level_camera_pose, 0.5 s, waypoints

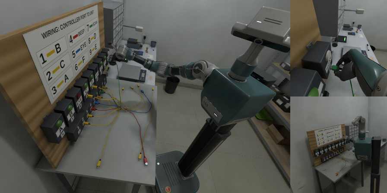R -191 557 1046, -54 83 14, 23 -1 97, 5, tips 15 33 124, 16 59 125, 7 45 62, -10 43 56, -22 42 51. Base. Camera 1562, 10 65 76, 99 -15 0
R452639512446583514523499597005t500500500i500500500m500500500r500500500l500500500 B500500500

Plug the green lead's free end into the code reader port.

R451640511446583513523499597000t504523492i503477490m500500501
